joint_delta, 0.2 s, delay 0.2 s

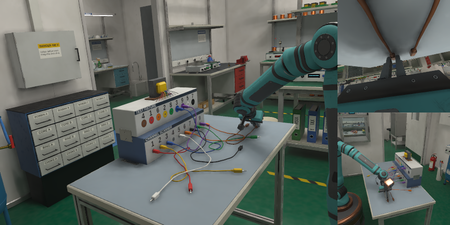R joints 29 4 119 -61 44 96, 576 -446 21, 8 -74 -67, 100 10 1, 12. Camera -41 804 481, 68 -68 -26, -72 -69 -9

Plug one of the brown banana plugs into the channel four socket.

R559395579534399353488
